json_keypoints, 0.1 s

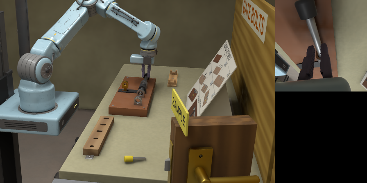R 509 195 81, 0 1 -100, 100 0 0, 13. Camera 669 -1487 610, -11 93 -34, 99 13 2
{"arm": {"points": [509.7, 193.5, 200.8, 492.9, 194.8, 80.8, 525.9, 194.8, 80.8]}}

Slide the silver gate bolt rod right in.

{"arm": {"points": [506.2, 238.3, 207.7, 495.5, 238.1, 87.7, 516.0, 238.1, 87.7]}}
